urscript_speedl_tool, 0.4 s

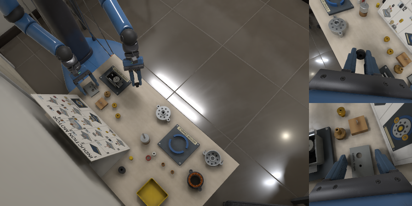R -455 1327 633, 42 74 -52, -78 0 -63, 72. L -194 1237 610, 8 69 -72, -99 1 -11, 23. Base. Camera 2146, -8 92 37, 100 9 0

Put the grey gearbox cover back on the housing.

speedl(in_tool([0.000, 0.000, 0.000, 0.00, 0.00, 0.00]), a=5) # right
rq_move(146) # right
speedl(in_tool([0.000, 0.000, 0.000, 0.00, 0.00, 0.00]), a=5) # left
rq_move(215) # left
set_base([0.000, 0.000, 0.000])
